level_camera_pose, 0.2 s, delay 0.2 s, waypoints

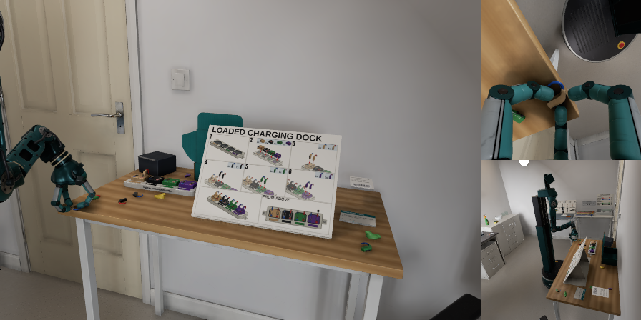R -522 448 961, 0 100 0, -97 0 -26, 25, tips 0 -21 136, 18 10 137, -18 11 136. Base. Camera 446, 1 27 96, 100 -3 0
R369612490500600500403500474025t500500500i500500500m500500500 B500500500

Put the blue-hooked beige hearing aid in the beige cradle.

R369612490500600500403500474013t500506500i494496500m506497500
